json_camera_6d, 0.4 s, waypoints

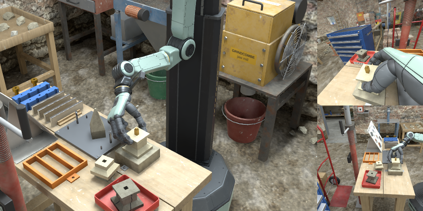R -83 108 1479, 53 85 0, -65 41 -64, 58, tips 20 16 149, 31 97 150, 8 89 150, -14 52 67. Camera 1023, 0 -83 -56
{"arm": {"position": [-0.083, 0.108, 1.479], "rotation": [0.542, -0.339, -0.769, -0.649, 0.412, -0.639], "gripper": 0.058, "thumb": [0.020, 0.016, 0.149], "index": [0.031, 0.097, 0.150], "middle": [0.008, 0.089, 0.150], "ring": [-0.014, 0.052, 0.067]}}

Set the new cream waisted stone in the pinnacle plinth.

{"arm": {"position": [-0.082, 0.108, 1.479], "rotation": [0.542, -0.338, -0.770, -0.649, 0.414, -0.639], "gripper": 0.077, "thumb": [0.020, 0.006, 0.148], "index": [0.031, 0.108, 0.150], "middle": [0.008, 0.104, 0.150], "ring": [-0.014, 0.049, 0.074]}}
